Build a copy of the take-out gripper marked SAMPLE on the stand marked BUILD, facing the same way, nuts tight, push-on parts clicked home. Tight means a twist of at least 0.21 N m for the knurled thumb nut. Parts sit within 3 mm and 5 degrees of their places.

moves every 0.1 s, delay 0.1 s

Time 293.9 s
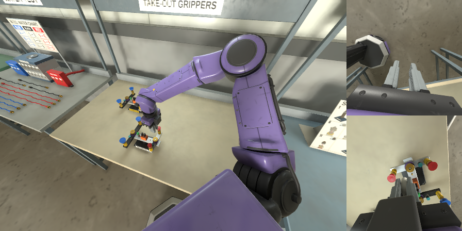C548 R472630337501600500460501409015e540531323 L372612240500600500428500570026e387582161 E470548

R487533496e478517505
R496531499
R500523500
R501513500
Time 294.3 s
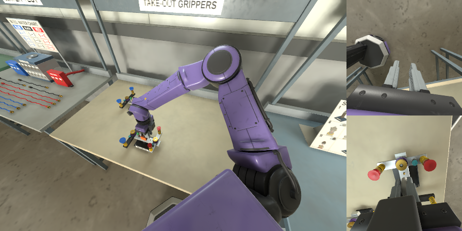C548 R467640336500600500467500406015e534536324 L372612240500600500428500570026e387582161 E470548

R500506500500500500500
hold
R500500500
hold
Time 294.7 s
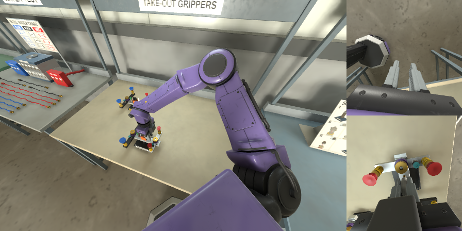C548 R467643336500600500467500406015e533537325 L372612240500600500428500570026e387582161 E470548

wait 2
R501503500
R502507500
R502510500
R501510500
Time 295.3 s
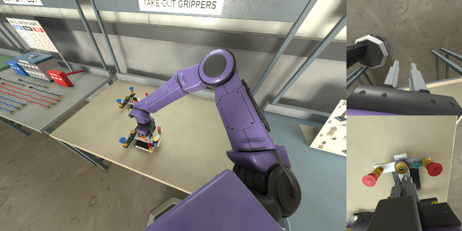C548 R468644336500600500467500406015e533538325 L372612240500600500428500570026e387582161 E470548

R500509500
R500507500
R500505500
hold
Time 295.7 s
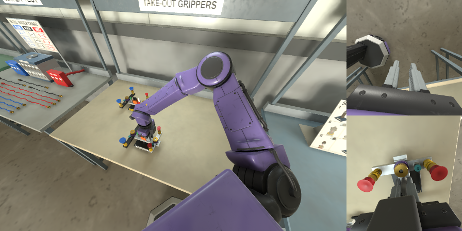C548 R468647336500600500467500406015e532539326 L372612240500600500428500570026e387582161 E470548

hold
hold
R501502500
R501504500
R501507500
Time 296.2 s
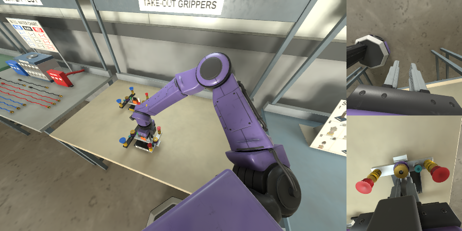C548 R468648336500600500467500406015e532540326 L372612240500600500428500570026e387582161 E470548

R501509500
R501512500
R501514500
hold
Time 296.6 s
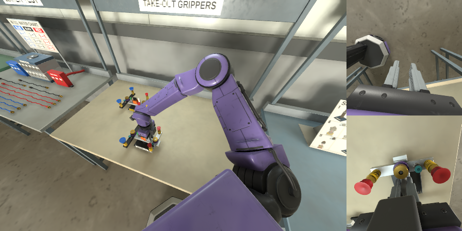C548 R467648336500600501467500406015e532540327 L372612240500600500428500570026e387582162 E470548

R501513500
R501509500
R501505500
R501501500
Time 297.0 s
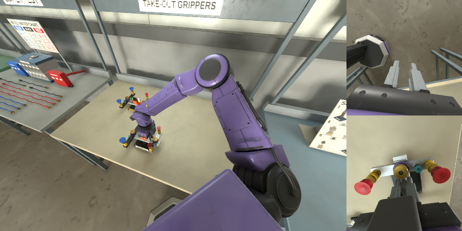C548 R467648336500600501467500406015e532540327 L372612240500600500428500570026e387582162 E470548

R501498500
R501497500
hold
hold
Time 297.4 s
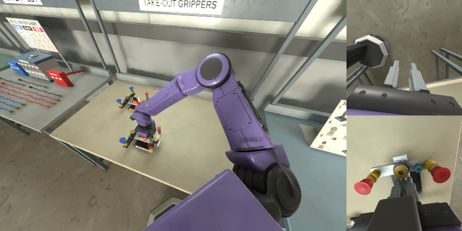C548 R468648335500600500467500406015e533540326 L372612240500600500428500570026e388582161 E470548

R501497500500500500513
hold
hold
hold
R500499500
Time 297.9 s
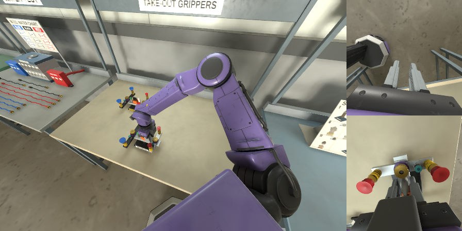C548 R468647336500600500467500406028e533540326 L372612240500600500428500570026e387582162 E470548

R500493500
R500485500
R500469500
R502455500
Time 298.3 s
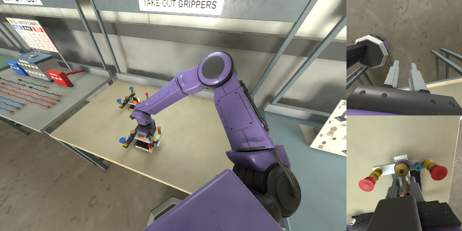C548 R468644336500600500467500406028e534537325 L372612240500600500428500570026e387582161 E470548

R509446501e523471487
R521446502500500499540
R538457504500500499540
R552470507500500499537
